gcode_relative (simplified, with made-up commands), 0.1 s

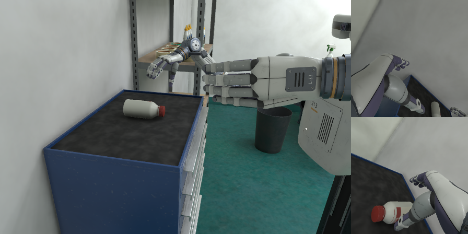R 656 -298 162, 39 28 -88, 66 59 48, 96, tips 15 -12 123, 21 106 124, 4 106 125, -13 107 122, -28 104 102. L 550 295 345, 39 -90 -18, -92 -39 0, 96, tips 15 12 123, 21 -106 124, 4 -106 125, -13 -107 122, -28 -104 102. Base. Camera 701 732 444, -9 -91 -40, -100 9 2

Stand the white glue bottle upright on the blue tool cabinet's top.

T1 G91 G1 X4.0 Y1.8 Z-4.6 A-3.2 B-1.2 C2.3 S96.0
